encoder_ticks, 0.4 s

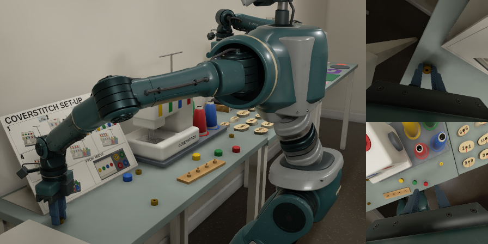R joints 103 75 -86 121 -79 103 -122, 361 -322 299, 1 0 -100, -18 -98 0, 38. L joints 83 63 -118 76 -83 57 -154, 456 465 15, 0 -1 -100, 26 -96 1, 21. Torso joints 377. Base. Camera -363 1148 599, 50 -81 -30, -85 -53 0
3221,2898,1074,3422,1154,3216,655,38,2998,2766,711,2907,1101,2693,298,21,377,0,0,2048

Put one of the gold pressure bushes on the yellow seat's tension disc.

3221,2898,1074,3421,1154,3215,654,38,3044,2780,718,2968,1074,2742,342,14,377,0,0,2048
